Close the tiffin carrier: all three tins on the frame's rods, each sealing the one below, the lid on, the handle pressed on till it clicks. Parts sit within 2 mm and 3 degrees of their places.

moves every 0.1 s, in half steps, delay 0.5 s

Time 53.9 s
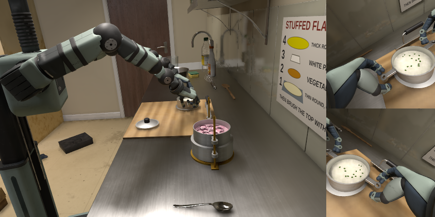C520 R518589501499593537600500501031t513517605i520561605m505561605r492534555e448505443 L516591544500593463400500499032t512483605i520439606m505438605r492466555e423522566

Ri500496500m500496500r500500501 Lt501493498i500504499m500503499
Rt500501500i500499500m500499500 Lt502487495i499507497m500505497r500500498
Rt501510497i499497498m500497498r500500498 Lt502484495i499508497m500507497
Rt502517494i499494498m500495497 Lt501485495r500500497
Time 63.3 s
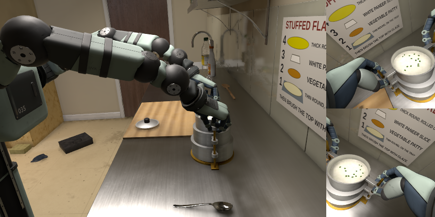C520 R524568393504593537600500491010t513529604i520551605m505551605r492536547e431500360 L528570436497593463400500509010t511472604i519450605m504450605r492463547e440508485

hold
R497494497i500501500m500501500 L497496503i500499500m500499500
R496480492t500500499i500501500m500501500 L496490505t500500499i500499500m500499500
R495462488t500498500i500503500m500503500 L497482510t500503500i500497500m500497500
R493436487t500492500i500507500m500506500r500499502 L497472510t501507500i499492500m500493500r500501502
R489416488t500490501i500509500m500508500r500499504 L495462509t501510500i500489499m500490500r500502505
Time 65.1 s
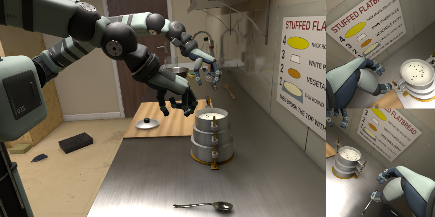C520 R494546370502598519600500493033t512516605i520562605m506563605r492534555e402473347 L528548438498597474400500508034t512484604i520438605m505438605r492466555e436498477

R441494462489500501500e459526431 L497502501515498498500
R451496470489500501500e475550406 L497500501515498498500
R465496477e490548426 L496500499511498499500
R483496488e499524468 L496500499
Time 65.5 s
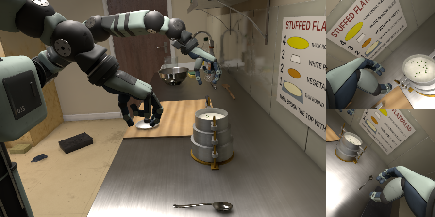C520 R475545358501600507600500494034t512516605i520562605m506563605r492534555e386468341 L528548438499599489400500507034t512484604i520438605m505438605r492466556e435498468

R494496500497500501500e504506495
L497500510500500500500
hold
L495498503
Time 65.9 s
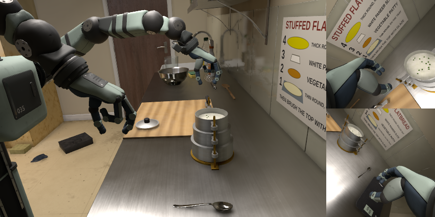C520 R465544351500600501600500494034t512516605i520562605m506563605r492534555e379475325 L528548437500600499400500506034t512484604i520438605m505438605r492466556e435499462

hold
hold
L495498503
hold
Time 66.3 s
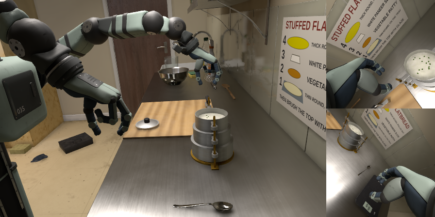C520 R465544351500600500600500495034t512516605i520562605m506563605r492534555e378476325 L528549438500600500400500505034t512484604i520438605m505438605r492466556e435499462

hold
hold
hold
L479506514t500501500i500498500m500498500
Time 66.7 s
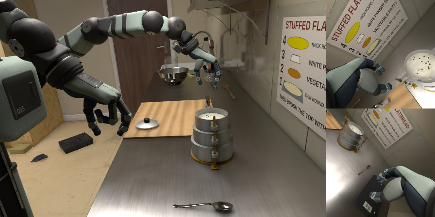C520 R464544350500600500600500494034t512516605i520562605m506563605r492534555e378476324 L528548437500600500400500506034t512484604i520438605m505438605r492466556e435499462

L457514529t500503500i500497500m500496500
R496498505 L436518545500498500500e481450588
L420524555500498500500
L412528558
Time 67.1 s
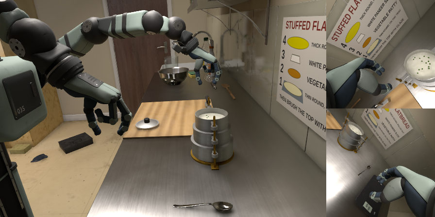C520 R465544350500600500600500494034t512516605i520562605m506563605r492534555e378476325 L528548438500600500400500505034t512484604i520438605m505438605r492466556e435499462

L411532556
L414532555
L413532557499498502500
L412532558
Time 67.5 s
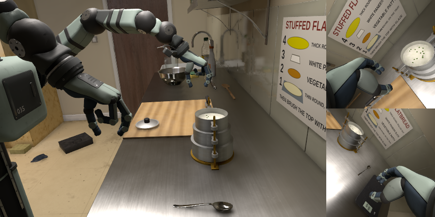C520 R464544351500600500600500494034t512516605i520562605m506563605r492534555e379475325 L517552446500600500400500504040t512487604i520435605m505434605r492466556e430489480

L412532558
L412532558
L413532557502498501500
L419538552
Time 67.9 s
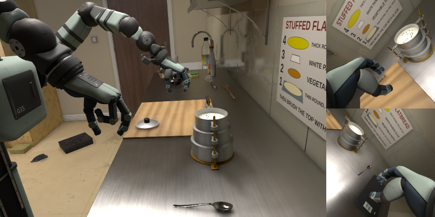C520 R465544351500600500600500494034t512516605i520562605m506563605r492534555e379476324 L496560459500600499400500504040t512487604i520435605m505434605r492466556e422483498

L429550545
L449564534e497538543
L468572521
L484564510
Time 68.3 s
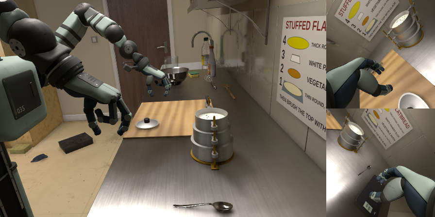C520 R464544351500600500600500494034t512516605i520562605m506563605r492534555e379476324 L480565469500600500400500503040t512487604i520435605m505434605r492466556e412483514

L493546502
L496524499
hold
hold
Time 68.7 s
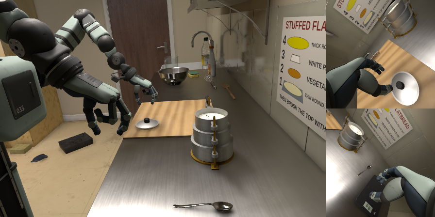C520 R464544351500600500600500494034t512516605i520562605m506563605r492534555e379476325 L469580477500600500400500502040t512487604i520435605m505434605r492466556e410490523

L497498501
hold
hold
hold
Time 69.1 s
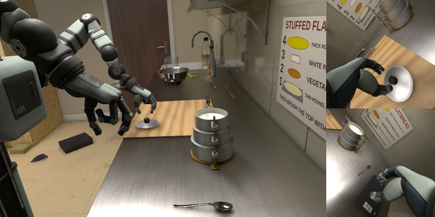C520 R465544351500600500600500494034t512516605i520562605m506563605r492534555e379476325 L469584477500600500400500502040t512487604i520435605m505434605r492466556e413493523

hold
hold
L500500500
hold
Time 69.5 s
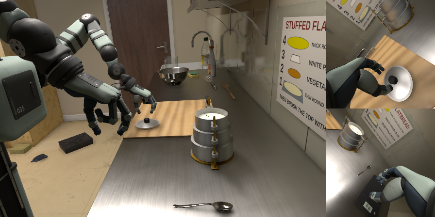C520 R465544351500600500600500494034t512516605i520562605m506563605r492534555e379476325 L469584477500600500400500502040t512487604i520435605m505434605r492466556e413493523

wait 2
L498512499
L498528499
L500534500
L500530500
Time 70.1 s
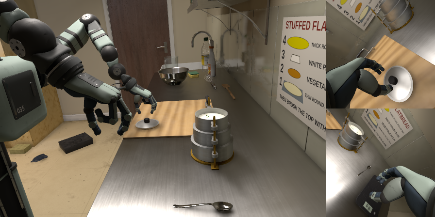C520 R465544351500600500600500494034t512516605i520562605m506563605r492534555e379476325 L469585477500600500400500502040t512487604i520435605m505434605r492466556e413493523

L498526499
L497520501
L497512501
hold
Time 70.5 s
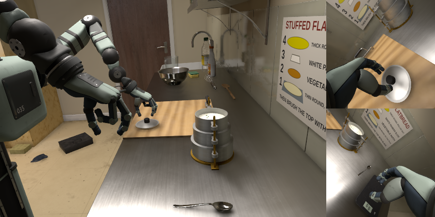C520 R464544351500600500600500494034t512516605i520562605m506563605r492534555e379476325 L469589477500600500400500502040t512487604i520435605m505434605r492466556e416495522

hold
hold
Lt500496500i500504500m500503500
L498498499t500492500i500507500m500507500
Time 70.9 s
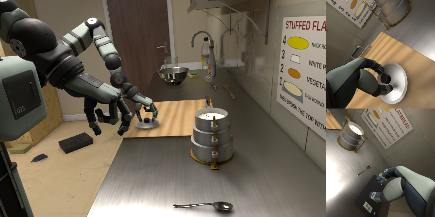C520 R465544351500600500600500494034t512516605i520562605m506563605r492534555e379476325 L469594477500600500400500502040t512487604i520435605m505434605r492466556e418498522

Lt500490500i500510500m500509500
Lt500489500i500506500m500510500
Lt500497500i500506500m500505500
Lt500502500i500505500m500505500
Lt501497499i500503499m500501499
Lt501488497i500504498m500503498r500500498
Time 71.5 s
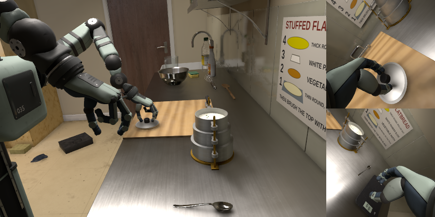C520 R465544351500600500600500494034t512516605i520562605m506563605r492534555e379476325 L469594477500600500400500502030t512482604i520440605m505439605r492466556e418498522

Lt502486496
Lt501488497i499504499m500503499r500500497
L498490499i499506499m500505499
L498476499r500500498
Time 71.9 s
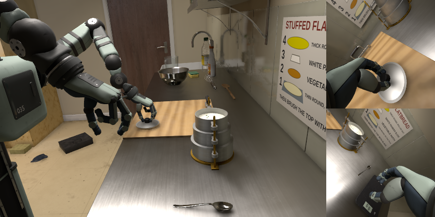C520 R465544351500600500600500494034t512516605i520562605m506563605r492534555e379476325 L469594477500600500400500502020t512479605i520446606m505446605r492466556e418498522

L498460499i499507498m500506498r500500498
L496450501
L497436501r500500498
L500418500t501488497r500500498e462468507
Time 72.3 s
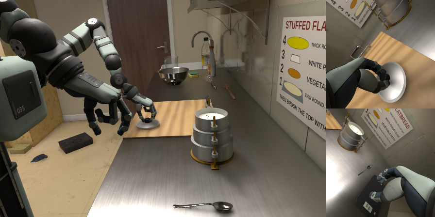C520 R465544351500600500600500494034t512516605i520562605m506563605r492534555e379476325 L469594477500600500400500502017t513475604i520445605m505445605r492466553e418497522

L506406495t501486496i498507498m500506498r500500498e460464500
L516402490t501485495i498508497m500507497r500499498
L533406483500502500500
L548414475
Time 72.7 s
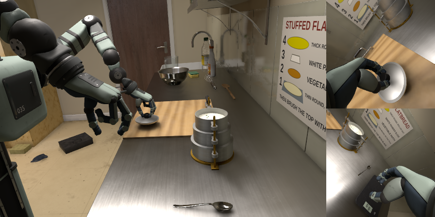C520 R465544351500600500600500494034t512516605i520562605m506563605r492534555e379476325 L469585477500600500400500502017t513476604i520446605m505446605r492466551e413492522

L560428470500504500500i499508498r500499499
L565442466
L560454469500504500500
L553462472
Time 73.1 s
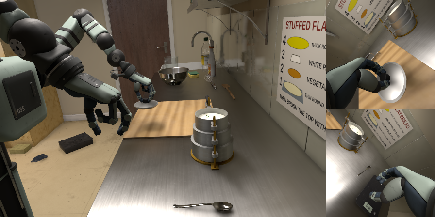C520 R464544351500600500600500494034t512516605i520562605m506563605r492534555e379476325 L472566476500600500400500503017t513475604i520446605m506446605r492466548e406484521

L540472481499502497500
L528478486499502497500
L515486492
L505492497
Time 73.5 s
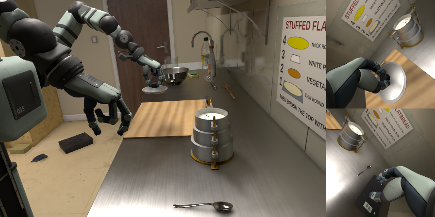C520 R465544351500600500600500494034t512516605i520562605m506563605r492534555e379476325 L485552469500600500400500505017t513475604i520446605m506446605r492465547e410479511

hold
hold
hold
hold
